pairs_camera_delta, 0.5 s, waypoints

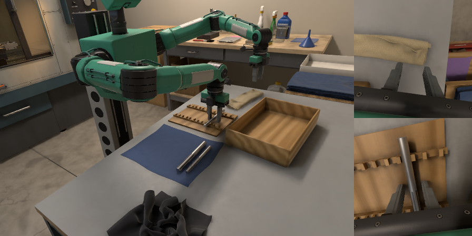R 164 1 1007, 5 88 47, 80 24 -56, 34. L 420 -208 1199, 6 88 47, 75 -35 55, 40. Base. Camera 514, -6 -88 -48

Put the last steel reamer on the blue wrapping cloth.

R: position x=+0 y=-4 z=-3 rotation rx=+0.4 ry=+0.0 rz=+0.0 grip=-33 | L: position x=+0 y=+0 z=+0 | base forward=+0 left=+0 turn_left=+0.0
